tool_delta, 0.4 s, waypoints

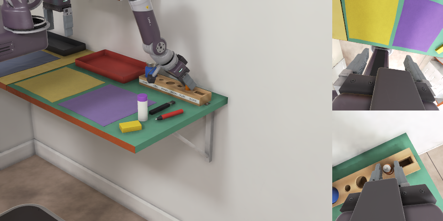R 83 711 1666, 54 77 35, 54 0 -84, 33. L -370 513 1681, 0 100 0, 75 0 -66, 94. Base. Camera 767, 0 44 90, 100 0 0

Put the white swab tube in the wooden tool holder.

R500500469500500500500 L500500500500500500500 B500500500
